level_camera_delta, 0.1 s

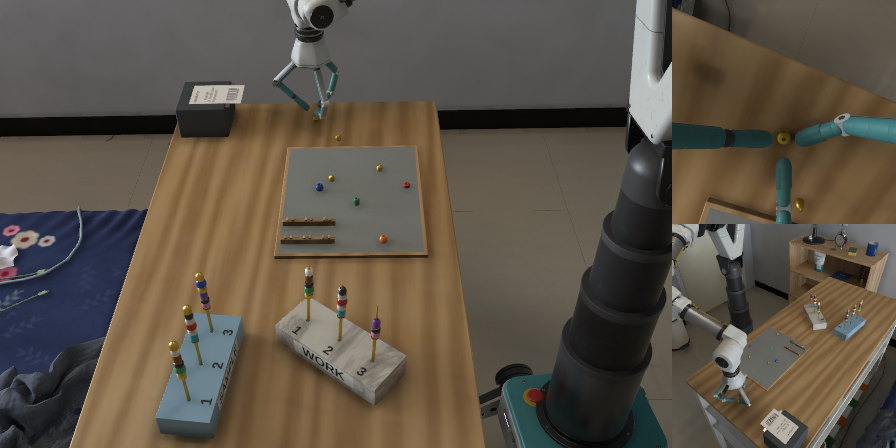R -79 923 1410, 1 100 0, 99 -1 -17, 23, tips 0 -18 167, 16 9 168, -15 9 167. Base. Camera 1729, -2 66 75, 100 4 0

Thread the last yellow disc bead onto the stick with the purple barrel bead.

R500507500500500501499i500500500m499500500 B500500500
